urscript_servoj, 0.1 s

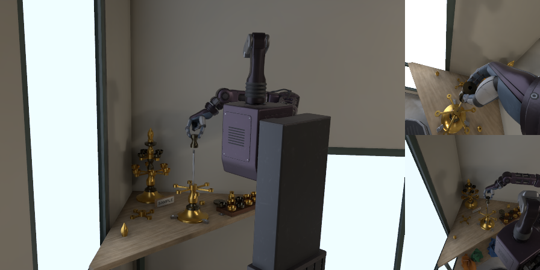R joints 99 64 -91 116 100 -52 29, 457 -124 353, -19 33 -93, 86 50 0, 23, tips 12 21 104, 20 57 105, 5 57 105, -8 36 47, -19 35 42. Torso joints 804. Base. Camera -804 1033 704, 71 -68 -20, -69 -73 2
servoj([1.7264, 1.1104, -1.5894, 2.0213, 1.7501, -0.9144, 0.4982])
rq_move(181)
set_thumb([0.012, 0.021, 0.104])
set_index([0.020, 0.057, 0.105])
set_middle([0.005, 0.057, 0.105])
set_ring([-0.008, 0.036, 0.047])
set_little([-0.019, 0.035, 0.042])
set_torso([0.804])
set_base([0.000, 0.000, 0.0000])

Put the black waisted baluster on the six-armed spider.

servoj([1.7394, 1.1104, -1.6382, 2.0202, 1.7448, -0.8791, 0.4889])
rq_move(227)
set_thumb([0.015, 0.038, 0.099])
set_index([0.018, 0.047, 0.102])
set_middle([0.005, 0.049, 0.102])
set_little([-0.018, 0.035, 0.042])
set_base([0.000, 0.000, 0.0003])
